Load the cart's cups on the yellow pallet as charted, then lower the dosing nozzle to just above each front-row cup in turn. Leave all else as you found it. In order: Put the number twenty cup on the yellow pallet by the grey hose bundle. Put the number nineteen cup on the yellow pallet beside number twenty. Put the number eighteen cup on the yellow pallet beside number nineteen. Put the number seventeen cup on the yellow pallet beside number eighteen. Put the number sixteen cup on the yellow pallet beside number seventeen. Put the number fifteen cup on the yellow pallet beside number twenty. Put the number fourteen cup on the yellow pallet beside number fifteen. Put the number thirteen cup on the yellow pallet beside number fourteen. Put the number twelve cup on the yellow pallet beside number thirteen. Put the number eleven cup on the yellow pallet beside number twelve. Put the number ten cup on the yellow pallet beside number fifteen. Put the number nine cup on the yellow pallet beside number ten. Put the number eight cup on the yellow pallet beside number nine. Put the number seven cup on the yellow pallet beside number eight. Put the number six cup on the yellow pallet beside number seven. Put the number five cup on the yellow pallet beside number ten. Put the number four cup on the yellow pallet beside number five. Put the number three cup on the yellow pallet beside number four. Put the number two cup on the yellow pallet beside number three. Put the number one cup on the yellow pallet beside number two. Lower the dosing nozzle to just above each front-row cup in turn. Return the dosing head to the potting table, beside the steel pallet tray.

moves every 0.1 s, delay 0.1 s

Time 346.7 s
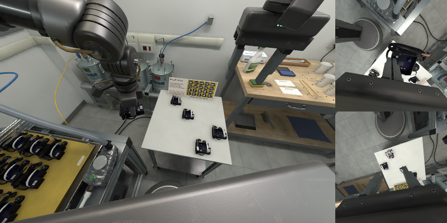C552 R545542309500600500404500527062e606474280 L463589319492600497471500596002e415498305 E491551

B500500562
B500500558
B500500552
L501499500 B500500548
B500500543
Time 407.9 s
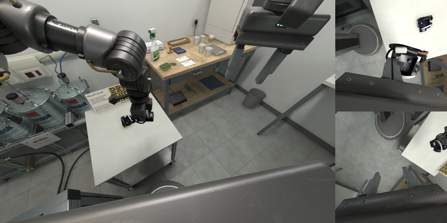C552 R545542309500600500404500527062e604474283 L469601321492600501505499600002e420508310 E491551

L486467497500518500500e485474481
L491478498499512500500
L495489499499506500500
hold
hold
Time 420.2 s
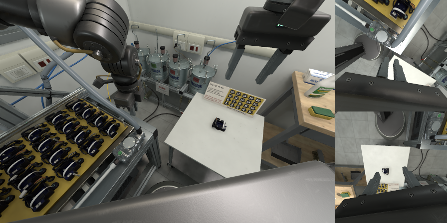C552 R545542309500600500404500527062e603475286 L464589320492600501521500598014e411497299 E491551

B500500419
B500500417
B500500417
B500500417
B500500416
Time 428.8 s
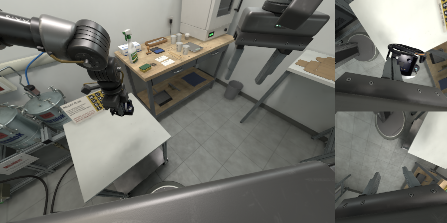C552 R545542309501600500404501527062e604474283 L448598327491600502511499599002e401506303 E491551

L540474480499519499500
L527483486499513499500
L514492493
L505497498500502500500
hold
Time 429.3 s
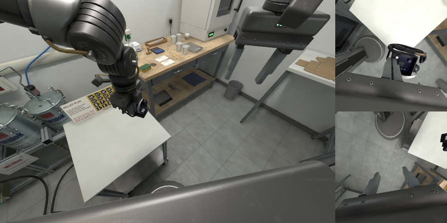C552 R545542309500600500404500527062e604474283 L463588320492600503534500594002e413495300 E490551

hold
hold
hold
B500500504
B500500510
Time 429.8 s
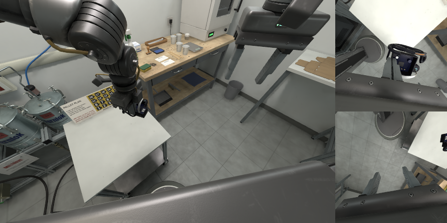C552 R545542309500600500404500527062e604474283 L463588320492600503534500594002e414495300 E490551

B500500517
B500500522
L499500499 B500500527
R499500500 B500500531
B500500536
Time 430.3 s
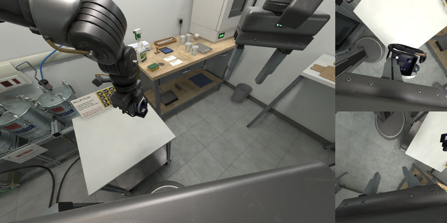C552 R545542309500600500404500527062e605474282 L463588320492600503534500594002e415495301 E491551

B500500541
B500500546
B500500550
B500500555
R499499500 L499500500 B500500559
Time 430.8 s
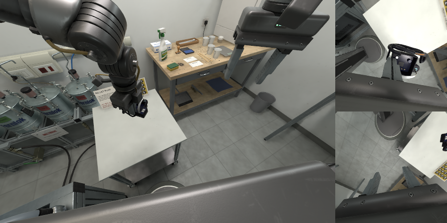C552 R545542309500600500404500527062e605474281 L463588320492600503534500594002e415495302 E490551

B500500563
B500500566
R499500499 L499499499 B500500569
B500500573
B500500575
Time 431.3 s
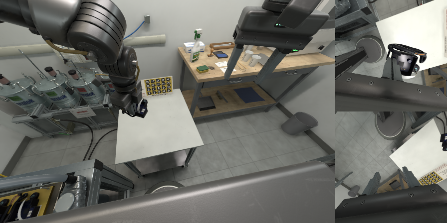C552 R544542309500600500404500528062e606474280 L463588320492600503534500594002e416495303 E491551

B500500577
B500500579
B500500581
B500500582
B500500584
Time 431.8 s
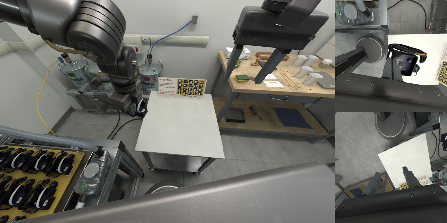C552 R544542309500600500404500527062e606474280 L463588320492600503534500594002e416495303 E491551

B500500585
B500500585
B500500584
R500500500 B500500585
B500500584
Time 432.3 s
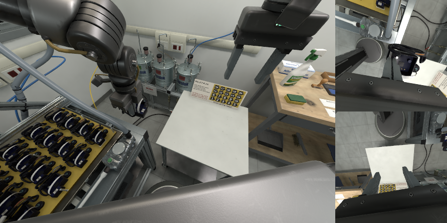C552 R544542309500600500404500527062e606474280 L463588320492600503534500594002e416495303 E491551

B500500584
B500500582
B500500581
B500500579
B500500576
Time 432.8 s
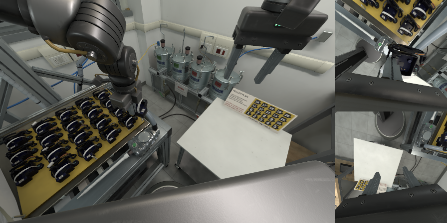C552 R544542310500600500404500527062e606474280 L463588320492600503534500594002e416495303 E491551

B500500573
B500500571
B500500568
B500500565
B500500561
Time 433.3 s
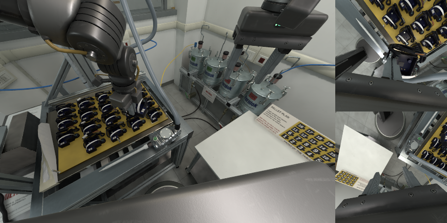C552 R544542310500600500404500527062e605474281 L463588320492600503534500594002e415495302 E491551

B500500557
R501500499 B500500553
B500500548
L501500500 B500500544
B500500538
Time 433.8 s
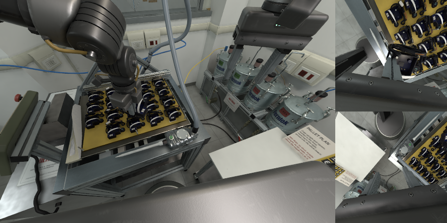C552 R544542310500600500404501527062e605474282 L463588320492600503534500594002e415495302 E491551

B500500534
B500500529
B500500524
R501500499 B500500518
B500500513
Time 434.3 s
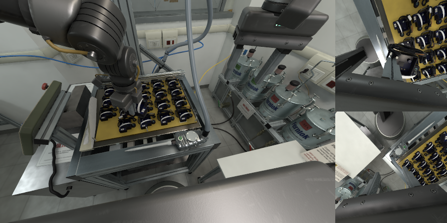C552 R544542310500600500404501527062e605474283 L463588320492600503534500594002e414495301 E491551

L501499500 B500500508
hold
hold
L499501500500501500500
L491505502500505500500
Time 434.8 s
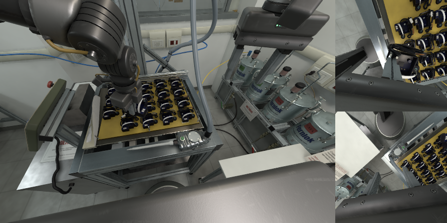C552 R545542309500600500404500527062e604474283 L463588320492600503534500594002e414495300 E491551

L481512504500509500500
L466520507500516500500
L455526509500521500500
L451526510500522500500
L455523510501520500500e463516493
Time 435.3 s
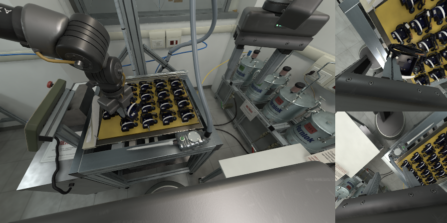C552 R545542309500600500404500527062e604475283 L448597323493600504556501583002e403500301 E490551

L463517508501517500500e471511492
L469513506500516500500
L466513508500518500500
L457516511501523500500
L447518513501526500500
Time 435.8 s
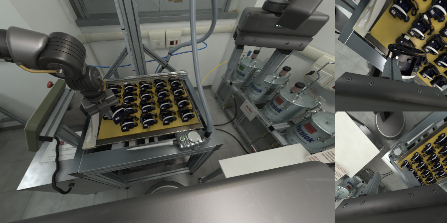C552 R545542309500600500404500527062e604475283 L429606328495600507579500561002e386507297 E491551

L443519514501527500500
L450518512500525501500e466524483
L461518509500522501500
L473518506500516501500
L482521505501509500500e487521497
